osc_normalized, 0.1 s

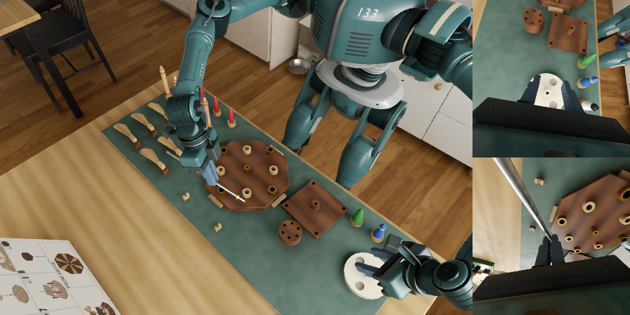R 597 8 119, -2 28 -96, -87 -48 -13, 4. L 483 391 82, -7 -63 -78, -99 10 1, 42. Base. Camera 864 421 833, -39 -46 -79, -72 69 -5

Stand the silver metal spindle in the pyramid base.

[-0.064, -0.005, 0.072, -0.132, -0.077, 0.126, 0.99, 0.008, 0.019, -0.013, 0.003, 0.000, -0.031, 0.23, 0.000, 0.000, 0.000]
